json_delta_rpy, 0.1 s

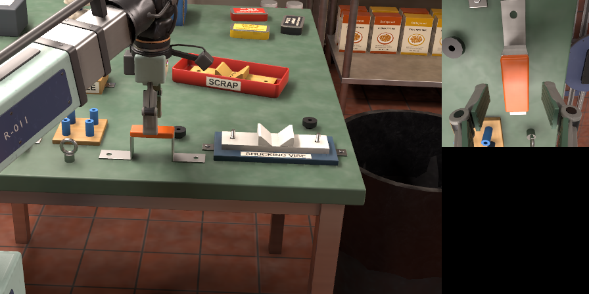R 528 -267 77, 0 0 -100, -100 0 0, 60. Base. Camera -663 -397 653, 89 0 -46, 2 -100 4

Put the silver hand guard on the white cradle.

{"arm": {"position": {"x": 0.0, "y": -0.1, "z": -6.5}}}
